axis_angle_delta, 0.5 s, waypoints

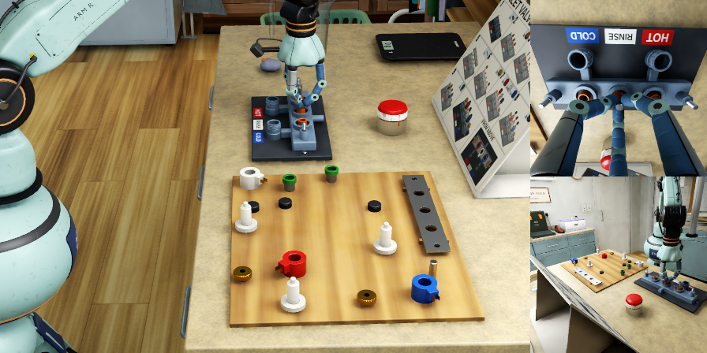R 587 197 929, 0 1 -100, 72 69 1, 7, tips 0 -10 146, 11 6 146, -10 6 146. Base. Camera 8 -1347 1697, 27 82 -50, 95 -32 -2

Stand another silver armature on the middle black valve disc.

position: 0.0 0.0 0.8; rotation: -0.05 0.06 1.00 0.2; gripper: 3.7; thumb: 0.0 -1.6 0.0; index: 1.2 0.7 0.0; middle: -1.2 0.8 0.0
base: 0.0 0.0 0.0
